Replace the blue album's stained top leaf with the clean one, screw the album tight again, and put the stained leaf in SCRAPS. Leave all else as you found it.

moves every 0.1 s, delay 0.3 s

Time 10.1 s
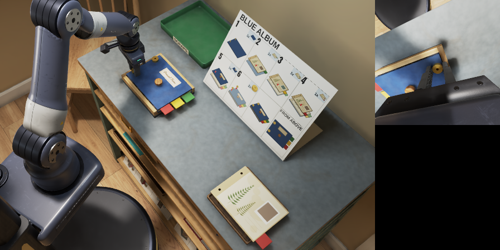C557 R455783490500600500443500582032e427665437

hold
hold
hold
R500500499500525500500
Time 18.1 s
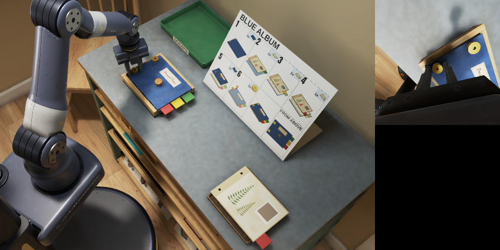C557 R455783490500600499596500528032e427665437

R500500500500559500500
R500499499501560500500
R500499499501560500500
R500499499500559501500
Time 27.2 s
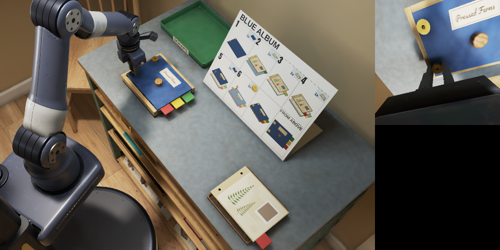C557 R455783490500600500570500429024e427665437

R500499499500440499500
R500499499500440499500
R500499500500441499500
R500499499500441499500
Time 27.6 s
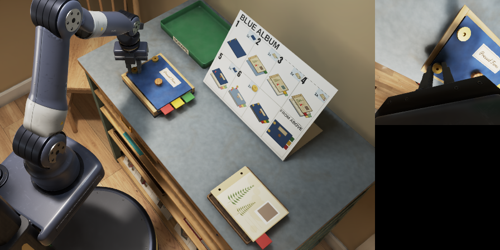C557 R455783490500600500600500510024e427665437

R500499499500441499500
R500499499500441500500
R500499499500441500500
R500499499500441499500
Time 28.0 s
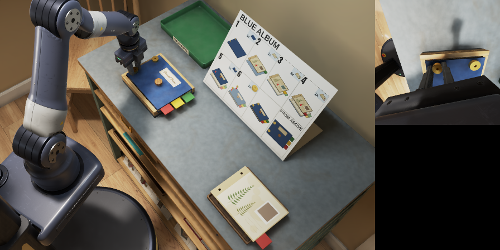C557 R455783490500600500554500584024e427665437

R500498499500445499500
R500498499500465500500
R500497499500488500500
R500498499500498500500
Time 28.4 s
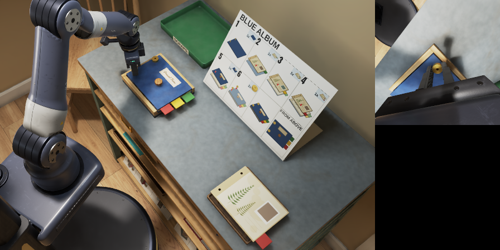C557 R455782490500600500469500595024e427664437

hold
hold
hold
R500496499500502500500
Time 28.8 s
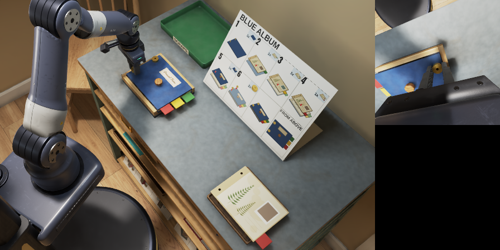C557 R455782490500600500441500581024e426664436

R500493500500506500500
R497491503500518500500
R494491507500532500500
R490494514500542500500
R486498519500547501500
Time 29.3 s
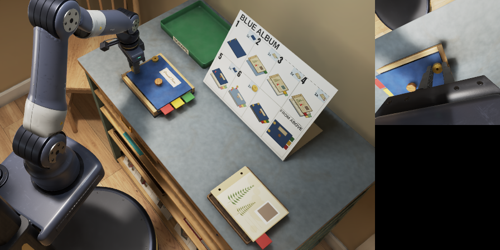C557 R455780491500600500448500585025e426664436

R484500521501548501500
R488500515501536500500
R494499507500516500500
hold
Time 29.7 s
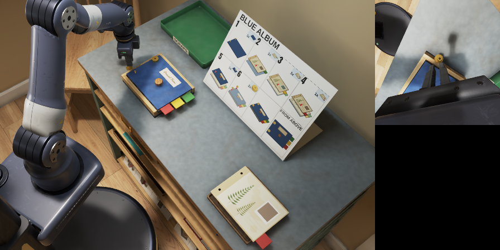C557 R450778497500600500508500600013e424664438

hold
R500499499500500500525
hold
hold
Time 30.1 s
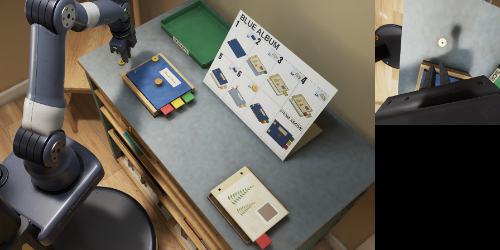C557 R447778501500600500531500595013e423666440

hold
hold
hold
hold
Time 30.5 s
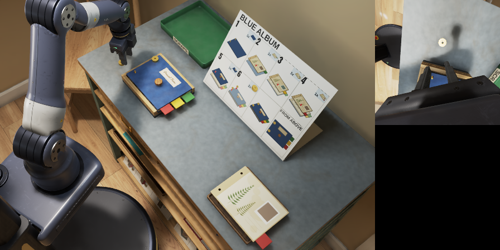C557 R447778501500600500531500595038e423666440

hold
R498504504498494503500
R497509509496487507500
R496512512494479513500
R494511511493472517500
R494510511494468521500
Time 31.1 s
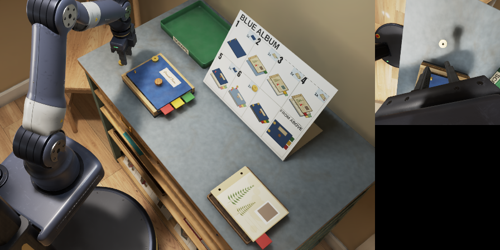C557 R447779502497600497525503597038e423667442

R494509511495468523500
R494510510498469524500
R493510510500471524500
R495508509501479520500
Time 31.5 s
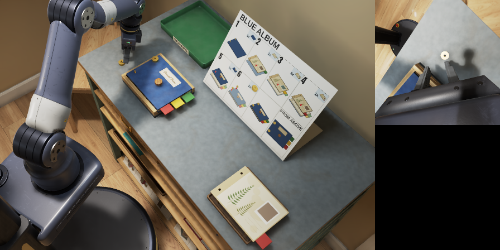C557 R444784507475595482481514597038e430678453

R497506507501486514500
R498502503501493507500
hold
R500499499
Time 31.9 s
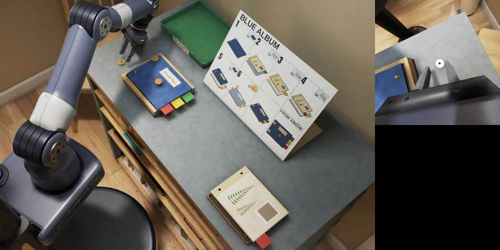C557 R442788512455583468444502583038e437696464

hold
hold
hold
hold
hold
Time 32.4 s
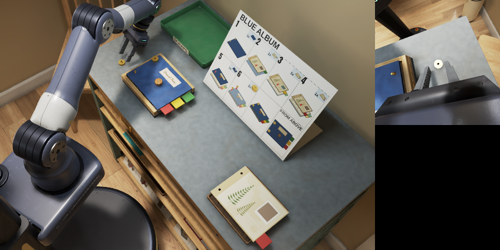C557 R442789513453582467441500581038e438700465

R496506497500500500497
R492513495
R491514494
R493511495
R496506496
R498502498
hold
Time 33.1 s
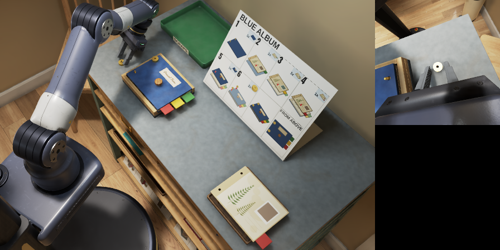C557 R439793511453582466441500581035e437700466

R500500499500500500478
hold
hold
R500500499500500500500
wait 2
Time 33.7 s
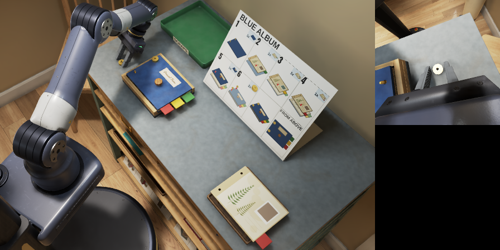C557 R438795511453582466441500581035e437700466

hold
hold
R499500499
hold
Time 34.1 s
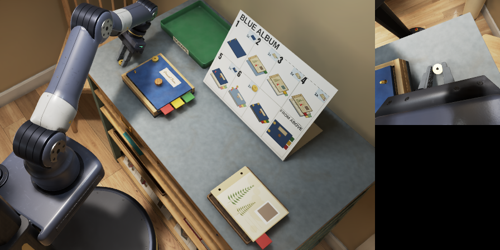C557 R438795511454582466441500581024e437700466

hold
R498493499
R497487499501500499500
R497488498503500496500
R497494499507500490500
R498499502514500480500
R500500503521500471500
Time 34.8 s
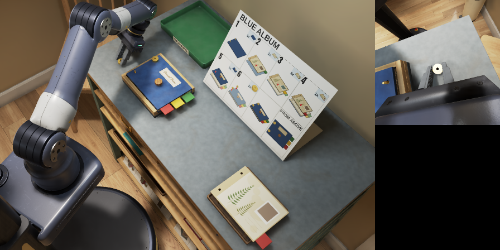C557 R438792511454582466441500581024e436698465

R502500503524500465500
R503499504524500465500
R502498504521500471500
R501497503517500477500
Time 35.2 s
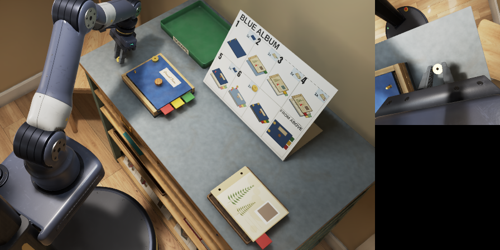C557 R437792511479596484441500581024e427682458

R501497502515500479500
R500497502514500481500
R499497501513500482500
R500497501512500483500
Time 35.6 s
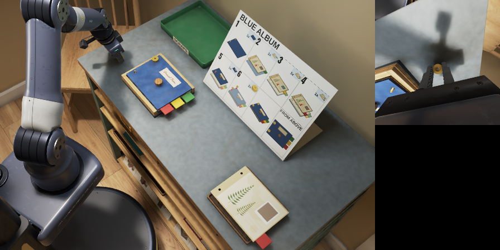C557 R438791513522596515442501581024e414671450

R500497501512500483500
R499499501510500487500
R496502501507500492500
R497507500504500496500
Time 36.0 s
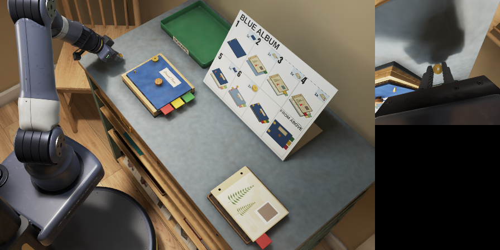C557 R438790514546582533441501581024e407670450

R499510499
R500508498
hold
hold
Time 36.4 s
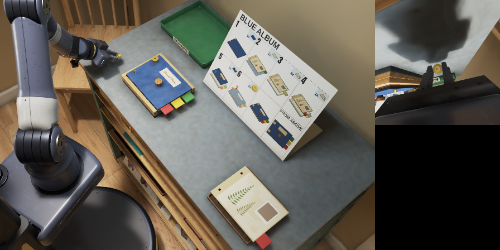C557 R436792514557571541441500581024e403673454

R501500499500500500514
hold
hold
hold
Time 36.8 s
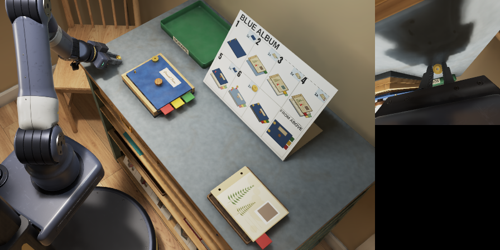C557 R436794514557571542441500581024e403675455

hold
hold
R500490499
R501482499
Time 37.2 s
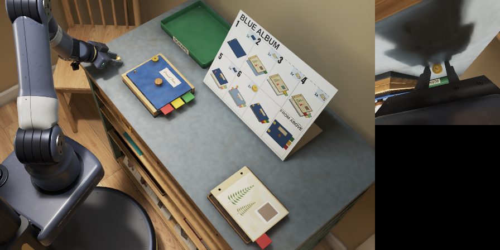C557 R436794514557571542441500581038e403675455

R503482500499501501500
R504488501497501504500
R504494501493500510500
R504500500490500515500
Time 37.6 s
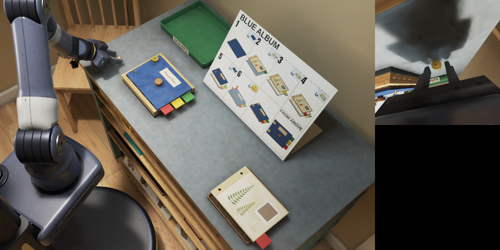C557 R436790514557571542441500581038e403673453

R504501501488500517500
R503501501487500518500
R501502500487500519500
R500502499487500520500
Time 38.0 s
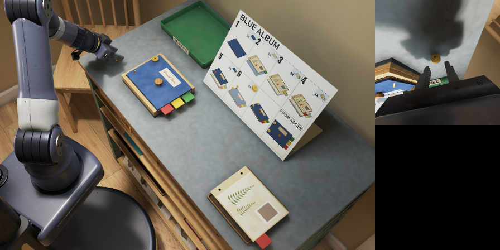C557 R438788515547582534442500581038e407669449

R500502499486500521500
R500501499481500527500
R500500498477500534500
R500498499476500537500
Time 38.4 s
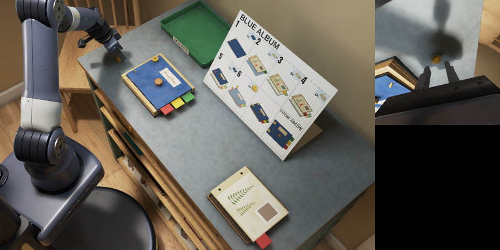C557 R439789515523596516442500582038e414670449

R501497499478500534500
R503497500482500526500
R504498500488500517500
R502499499494500508500
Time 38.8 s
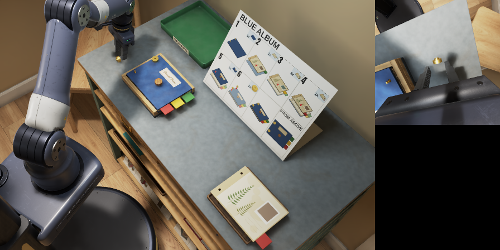C557 R439788515478596484443500582038e428684459

hold
R500499498499500500500
R500500498
hold
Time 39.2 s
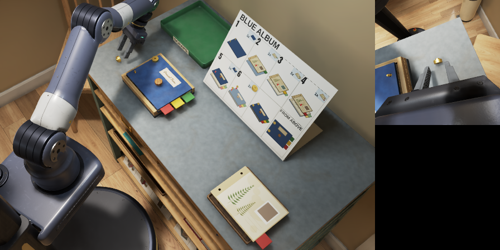C557 R440788516453582468443500582038e437701466

hold
hold
hold
hold
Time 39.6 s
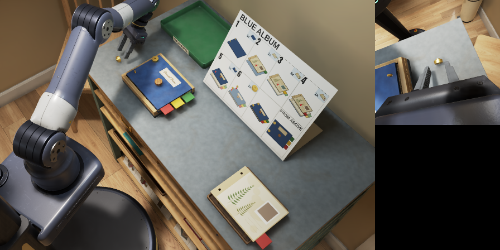C557 R440788516453582467443500582038e437701467

hold
R497500499500500500497
R494503499
R492507497501501500500
R492511495
R493511494
R494510495
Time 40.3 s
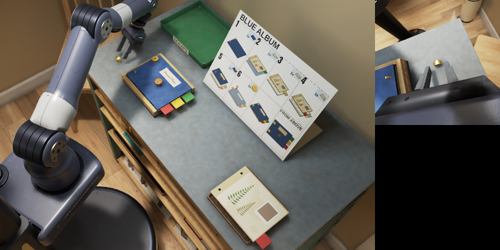C557 R438789516453582467443500582035e436701467

R497506496
hold
R500499499
R500499499500500500478
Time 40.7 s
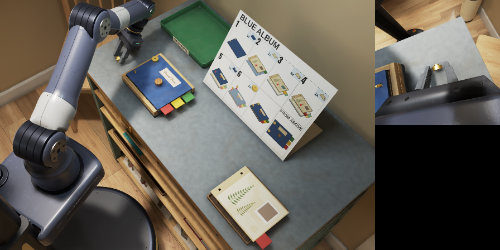C557 R435794514453582468443500582035e435700467

R500499499
hold
hold
hold
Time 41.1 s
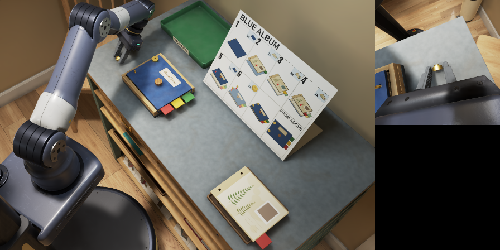C557 R435794514453582468443500582026e435700467

hold
R499493499
R499487498
R498488497502500498500
R499494498504500494500
R500498499510500485500
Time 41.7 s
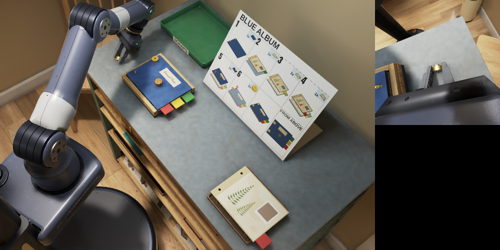C557 R435793514453582467443500582023e435700467

R502500501516499476500
R503500501521499470500
R505500502523500467500
R506499502522500468500
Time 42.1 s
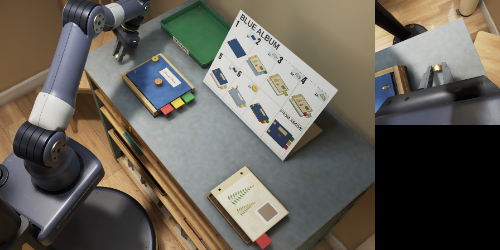C557 R435790513462589474443500583023e431691463

R505498502520499470500
R504497502518499474500
R502497502515499478500
R500499501512500482500
